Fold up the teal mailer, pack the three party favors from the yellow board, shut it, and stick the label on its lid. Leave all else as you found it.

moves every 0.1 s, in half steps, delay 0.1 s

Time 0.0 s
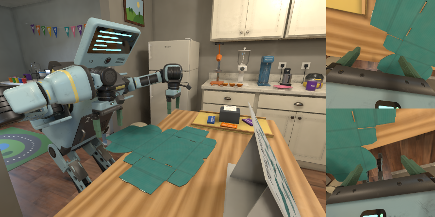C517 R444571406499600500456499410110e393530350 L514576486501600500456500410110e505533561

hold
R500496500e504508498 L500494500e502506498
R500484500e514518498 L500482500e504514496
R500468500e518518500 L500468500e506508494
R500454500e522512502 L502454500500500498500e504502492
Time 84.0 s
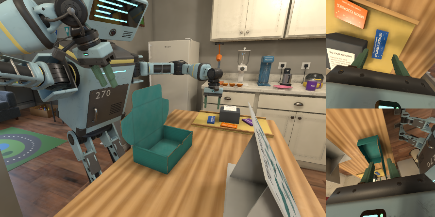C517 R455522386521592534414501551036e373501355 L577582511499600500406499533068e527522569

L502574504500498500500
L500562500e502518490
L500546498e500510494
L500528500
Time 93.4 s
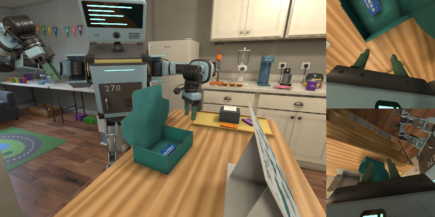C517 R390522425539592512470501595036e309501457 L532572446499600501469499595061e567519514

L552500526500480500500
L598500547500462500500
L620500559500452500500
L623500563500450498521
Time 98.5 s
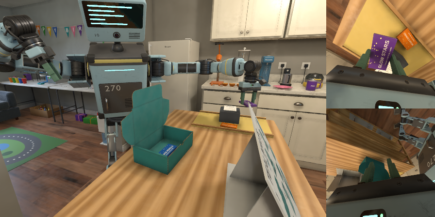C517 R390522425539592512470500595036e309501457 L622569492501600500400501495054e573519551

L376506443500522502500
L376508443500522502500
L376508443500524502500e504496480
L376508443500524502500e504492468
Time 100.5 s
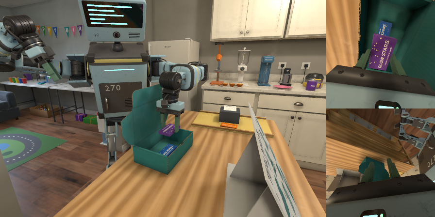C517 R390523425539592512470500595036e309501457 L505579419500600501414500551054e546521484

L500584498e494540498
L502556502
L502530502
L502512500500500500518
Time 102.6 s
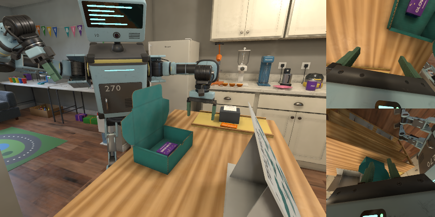C517 R390522425539591512470501595036e309501457 L548573448500600499412500548110e569519522

L615500585502496500500
L615500585
L613502583
L611508581500496500500
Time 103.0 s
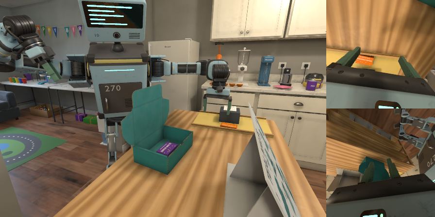C517 R390522425539591512470501595036e309501457 L573573467500600500411500547110e573520543

L599528573
L582550559
L546560532
L516556510
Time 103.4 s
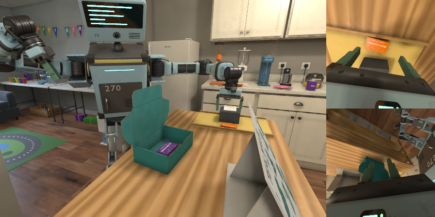C517 R390522425539592511470501595036e309501457 L594579483499600500411500545110e572520556

L500534500
hold
hold
hold
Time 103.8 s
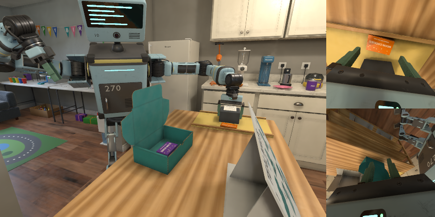C517 R390522425539592512470501595036e309501457 L596586484500600500411500545110e572521556

hold
L500534494500504500500
L502566488500508500500
L502568492
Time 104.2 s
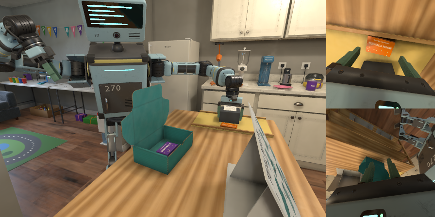C517 R390522425539592511470501595036e309501457 L596591483500600500412500547110e572522555

L500548496
L500526500
L500514500
hold
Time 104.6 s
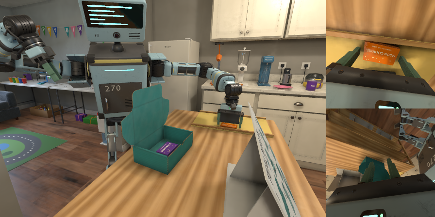C517 R390522425539592512470501595036e309501457 L597600482500600500412500548110e572524552

L500502500
L500500500500500500472
hold
hold
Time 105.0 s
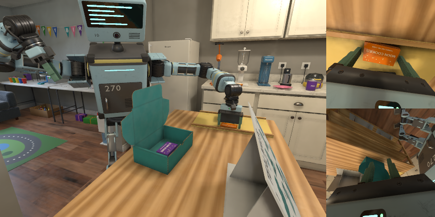C517 R390522425539592512470501595036e309501457 L597601482500600500412500548098e572524552

hold
hold
hold
L500442500
L496386498500504500504
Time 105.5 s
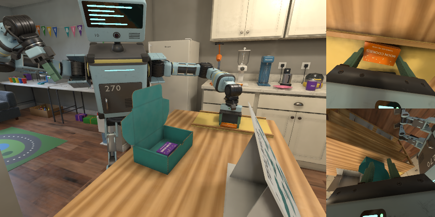C517 R390522425539592512470501595036e309501457 L596600483500600500412500548089e572524552

L480366490500516500500
L456384476500532500500
L424428455500550500500
L396470439502562500500
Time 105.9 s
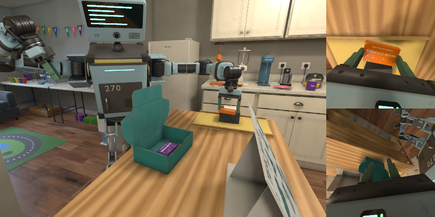C517 R390522425539592511470501595036e309501457 L592576480500600499419500558089e572521554

L383494431502568500500
L381500431500568500500e501500432
L383502433500568502500
L381502431500570502500
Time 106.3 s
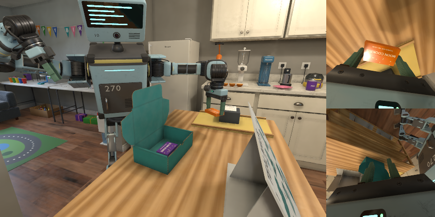C517 R390523425539592512470500595036e309501457 L565573464501600500461500592089e573521542

L381504431500568502500
L383502429498568502500
L385502427498568502500
L387502423500566500500e457502390
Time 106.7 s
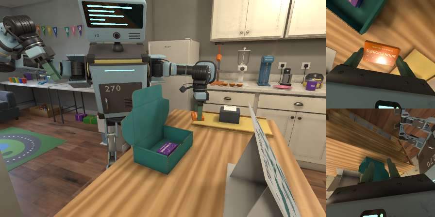C517 R390522425539592511470501595036e309502457 L540573449500600500513500599089e570523522

L393502415500558500500e447498390
L397502409498546502500e437500391
L401510407498526502500e427506395
L409520411e423510407
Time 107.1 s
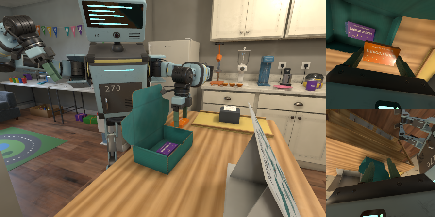C517 R390523425538592512470500595036e309501457 L517574430500600501550500587089e558523498

L433558435e439526436
L460594464
L486596486
L500570496
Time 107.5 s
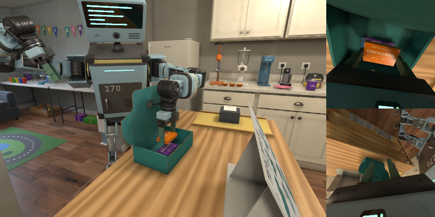C517 R390523425539592512470500595036e309502457 L504588418500600500551500586089e545529483

L504542500500500500500
L500520500500500500517
L500508500
hold
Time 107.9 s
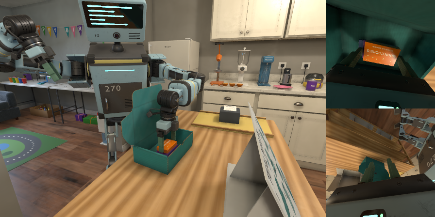C517 R390522425539592511470501595036e309502457 L504596417500600500551500586106e543534483

hold
hold
hold
L502442498
L504386498500496500500e506444496
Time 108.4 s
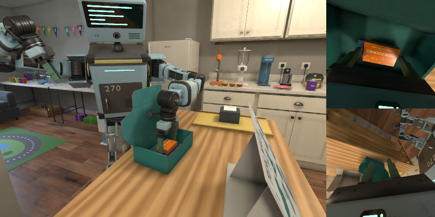C517 R390522425539592512470501595036e309502457 L504596417500600500551500586106e543534483

L504372494500474500500e502436494
L504396492502448500460e496450492
L504408486502432500460e490456488
L504412482502424500460e486456488
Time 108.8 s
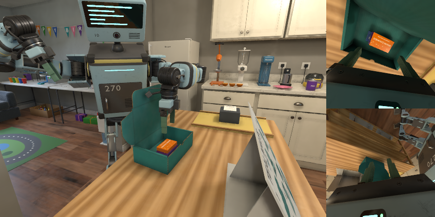C517 R390523425539592512470500595036e309501457 L505570416500600500527500596097e544523482

L506412480500420498471
L504420482500426498500
L502452488500454500500
L500484494
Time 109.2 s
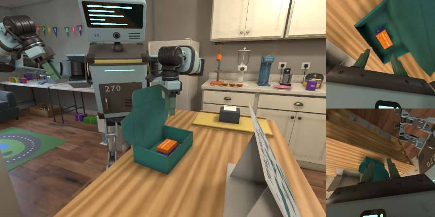C517 R390522425539592511470501595036e309502457 L506552412500600499473501596060e541514480

hold
L502500500
hold
hold
hold
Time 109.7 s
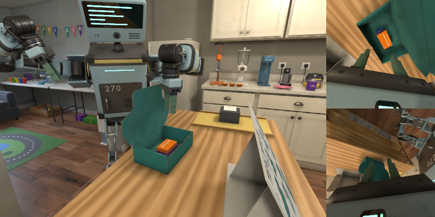C517 R390522425539592512470501595036e309502457 L506551412500600500470500596060e540513479

B501499503
B503496512
B507491525
B510486537
B513483548
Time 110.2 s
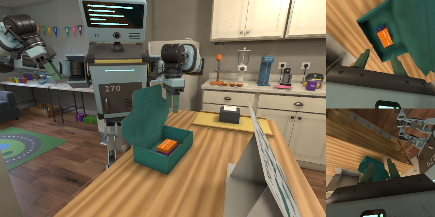C517 R393522423538592513467501594036e311502451 L510551414500600499467501594060e541513482

B516480558
B519477567
B521475572
B521474575
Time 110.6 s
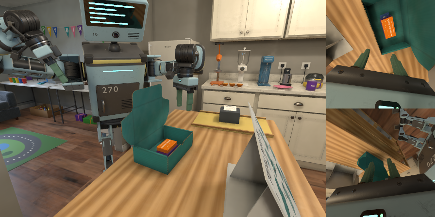C517 R408522410535592519451501587036e321502424 L524551421500600499452501588060e543513493

B522474577
B521475576
B520476572
B519477566
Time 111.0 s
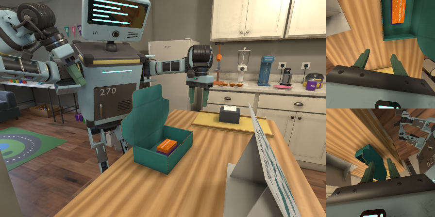C517 R430522397530592527433500574036e343502392 L540551434500600500433501574060e543513509

B517479559
B514483550
B510487539
B507491527
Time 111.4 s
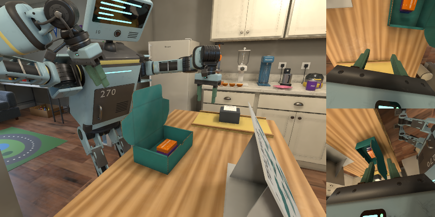C517 R449523390525591532420500561036e365502370 L552552446500600500421500561060e540513521

B503495514
hold
hold
hold
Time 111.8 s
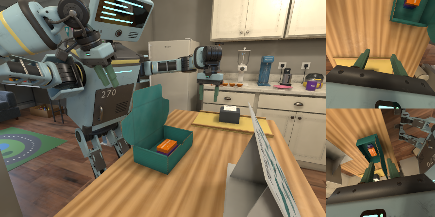C517 R455522389523592533417500556036e372502364 L554552451500600500418500557060e539513525

hold
hold
hold
hold
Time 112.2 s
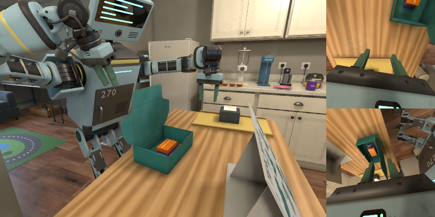C517 R455522390523592533418501557036e371502364 L554552451500600500418500557060e539513525

R502504502502500498504 L492496496498500500480
R510532504510498494500 L454478472492498506500
R520560508520494488500 L412458445484498512500
R524574510526494484500 L389448431482498512500
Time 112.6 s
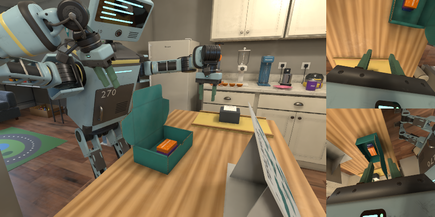C517 R456525390525590536417501556040e371503364 L550550449499600497417500556042e539513524

R524572514526494484500 L387448431480496514500e488484466
R524568522522494486500 L389448433480496514500
R528566532518496488500 L389448435480496514500
R528562540e510516498 L389446433480496514500
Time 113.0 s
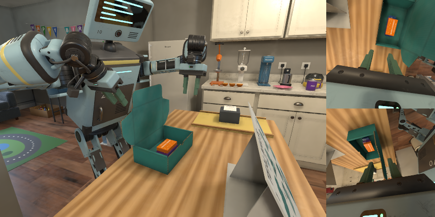C517 R461541394531579553415499552040e368513363 L526539434490598483416501554040e536510516

R528562542 L389448433480496514500
R526558542 L389448431480496514500
R524556538500500500500 L389456435484498514500
R520540530 L384460451490498508500
